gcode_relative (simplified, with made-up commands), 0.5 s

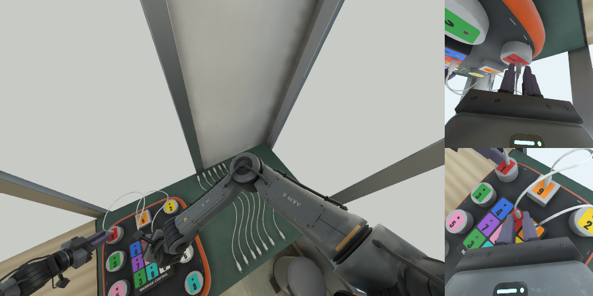R 400 222 951, 47 51 -72, 74 -67 1, 19. L 505 382 945, 39 -51 -77, 79 61 0, 20. Base. Camera 224 -34 1671, 51 -27 -82, -46 -89 0

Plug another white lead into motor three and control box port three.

T1 G91 G1 X-17.5 Y-21.6 Z62.1 A0.3 B0.5 C0.0 S19.5
T2 G91 G1 X-9.2 Y19.6 Z65.9
